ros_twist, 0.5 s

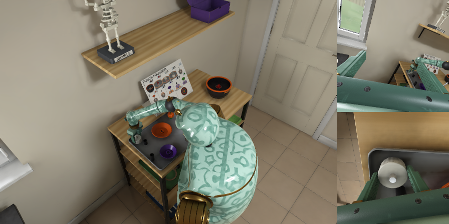R 539 -366 35, 0 0 -100, -25 -97 -1, 58. L 383 422 498, 70 -71 -7, -69 -70 17, 110. Base. Camera -5 564 1289, 22 -68 -70, -96 -27 -4

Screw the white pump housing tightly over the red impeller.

right_twist: {linear: {x: -0.002, y: -0.002, z: 0.036}, angular: {x: 0.00, y: 0.00, z: 0.00}}
right_gripper: {position: 0.048}
left_twist: {linear: {x: 0.000, y: 0.000, z: 0.000}, angular: {x: 0.00, y: 0.00, z: 0.00}}
left_gripper: {position: 0.110}
cmd_vel: {linear: {x: 0.000, y: 0.000}, angular: {z: 0.000}}
